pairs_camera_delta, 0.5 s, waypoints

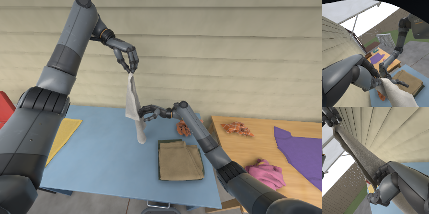R -99 51 595, -80 45 -39, -59 -55 59, 44, tips 17 17 123, 26 77 124, 6 77 124, -15 77 121. L -135 -170 485, 22 82 53, -95 6 29, 0, tips 19 -37 124, 24 -55 126, 6 -51 126, -13 -47 121. Base. Head 0 43. Camera 1622, 0 -73 -68

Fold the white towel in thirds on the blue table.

R: position x=+0 y=+0 z=+0 thumb thumb_x=+0 thumb_y=+0 thumb_z=+0 index index_x=+0 index_y=+0 index_z=+0 middle middle_x=+0 middle_y=+0 middle_z=+0 ring ring_x=+0 ring_y=+0 ring_z=+0 | L: position x=+0 y=+0 z=+0 thumb thumb_x=+1 thumb_y=-30 thumb_z=-14 index index_x=-2 index_y=+20 index_z=-9 middle middle_x=+0 middle_y=+11 middle_z=-6 ring ring_x=+0 ring_y=-1 ring_z=+0 | base forward=+0 left=+0 turn_left=+0.0
